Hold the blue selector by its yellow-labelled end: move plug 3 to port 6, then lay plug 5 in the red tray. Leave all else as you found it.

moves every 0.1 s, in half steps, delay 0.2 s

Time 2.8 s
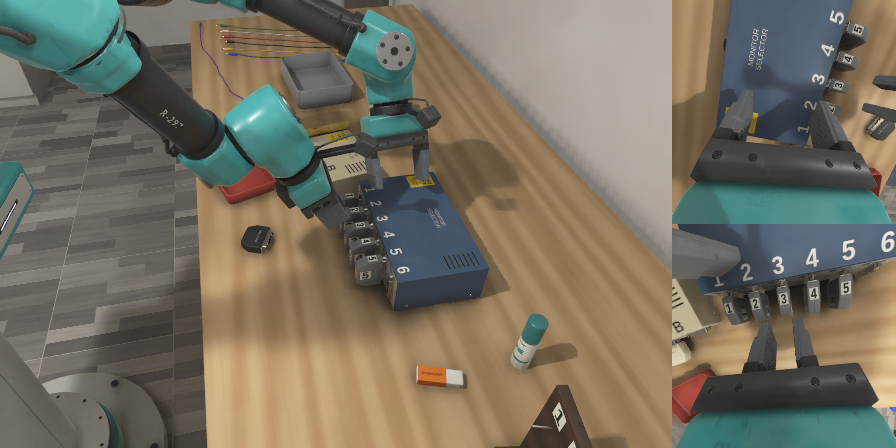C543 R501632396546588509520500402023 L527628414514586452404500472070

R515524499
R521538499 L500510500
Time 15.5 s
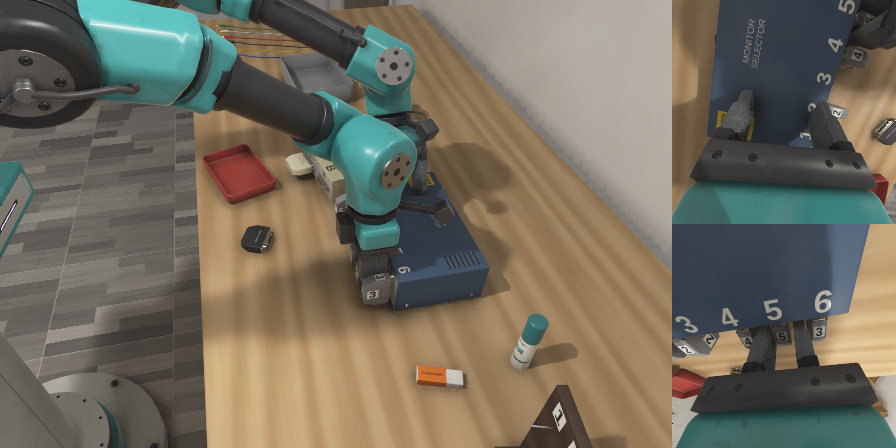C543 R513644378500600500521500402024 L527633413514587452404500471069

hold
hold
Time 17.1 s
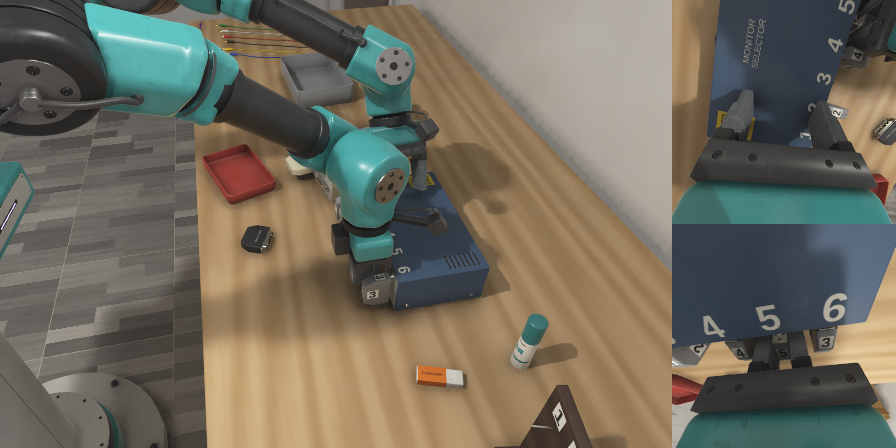C543 R510647378500600500521500402015 L527633413514587452404500471069

R489498498 L494546494
R493500498 L494542496
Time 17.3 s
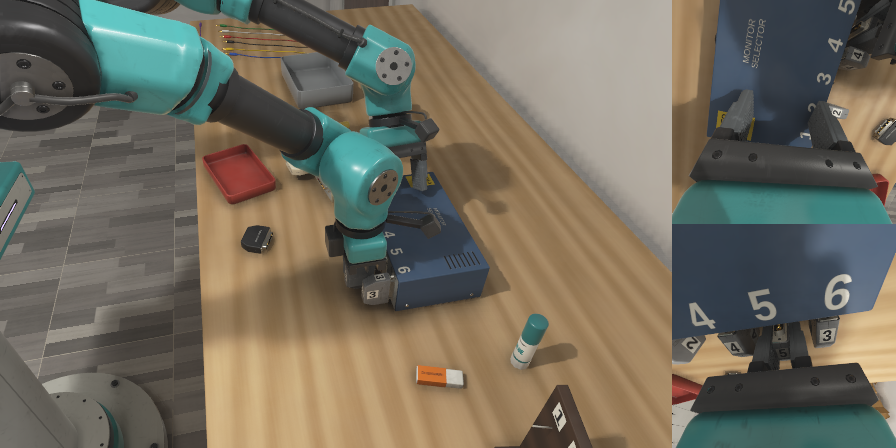C543 R508647377500600500521500402015 L527633413514587452404500471069

R497502499 L494538496
L494536496
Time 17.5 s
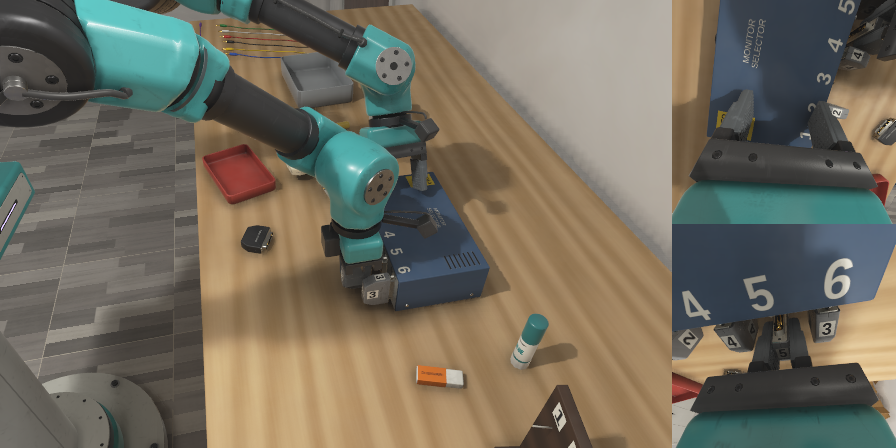C543 R507647377500600500521500402015 L527633413514587452404500471069

hold
hold
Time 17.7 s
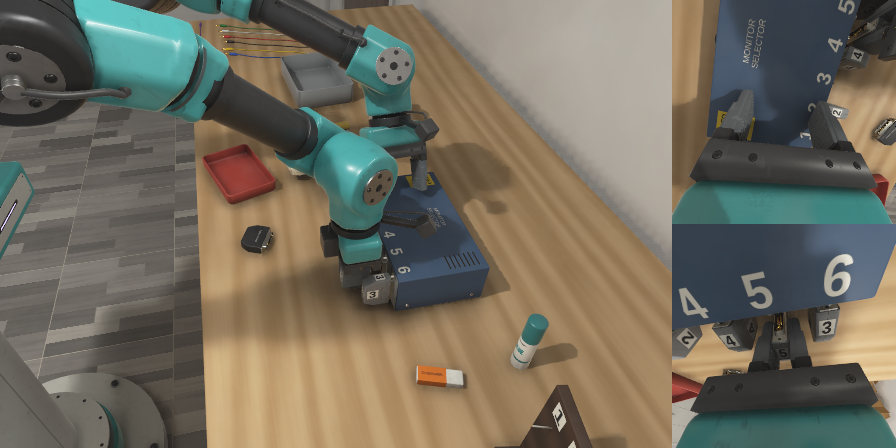C543 R507647377500600500521500402015 L527633413514587452404500471069

R482486496 L497518497
R460470495 L499500498500500500500
R449460501502500499500 L497478499499500498500
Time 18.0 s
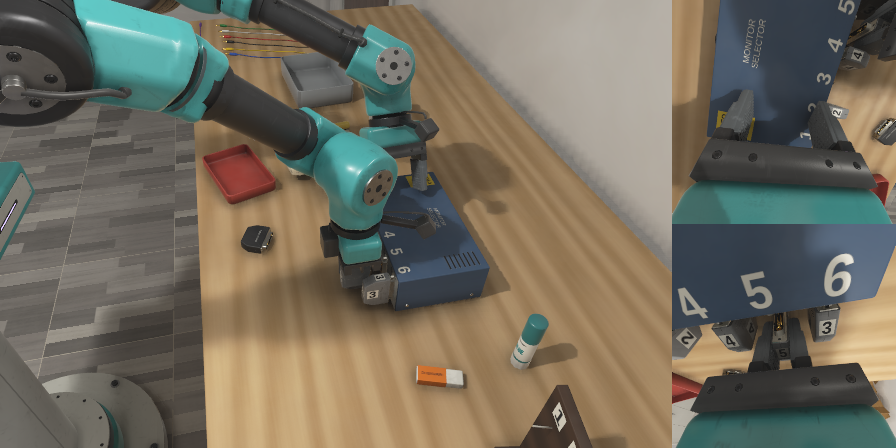C543 R507647377500600500521500402015 L527633413514587452404500471069

R443464513504498501500 L494452502499502496500
R443472543507496502500 L487424506501502496500
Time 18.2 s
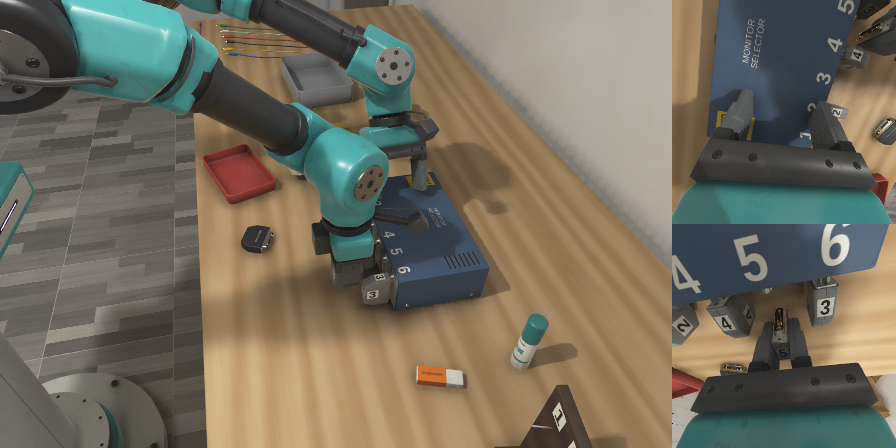C543 R502643376500600500521500402015 L527632413514587452404500471070

R444484570510492505500 L479410512501502496500
R444490589513490506500 L469404519499500496500
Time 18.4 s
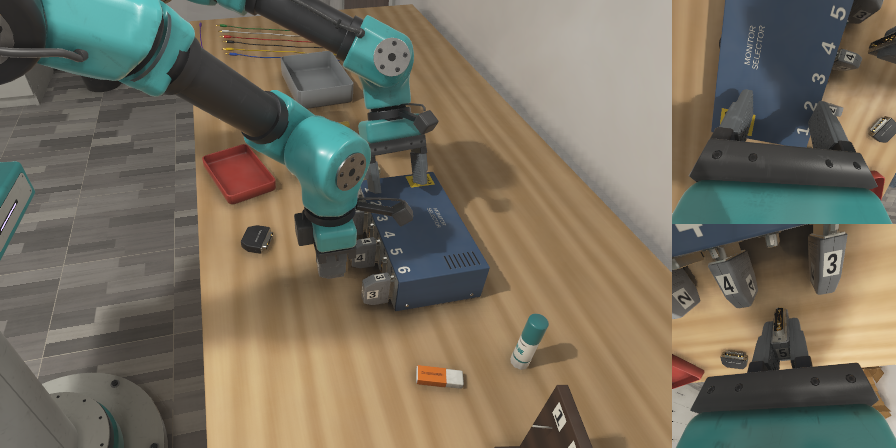C543 R495639379500600502522502402015 L526626414515586452404501472070

R444492594515490506500 L459412529
R440490597515490506500 L449420541
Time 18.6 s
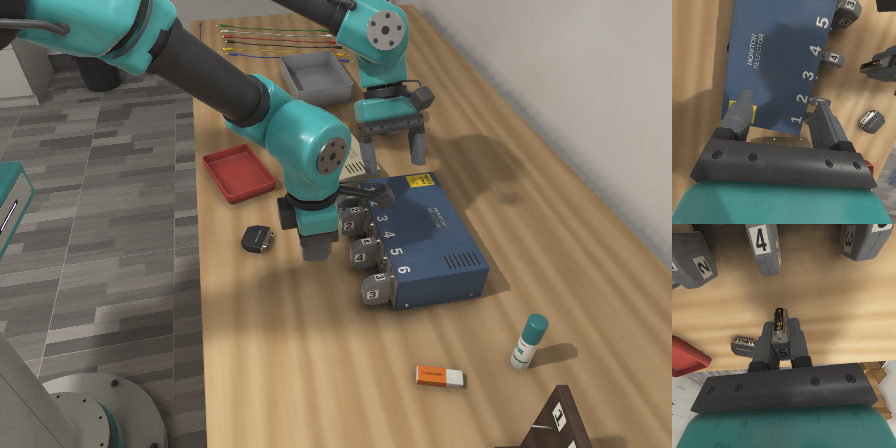C543 R489638388498600506525506403015 L523616415517586452404503473070

R442490596515490507500 L440432548501498502500
R442490596515490507500 L439450549499498504500
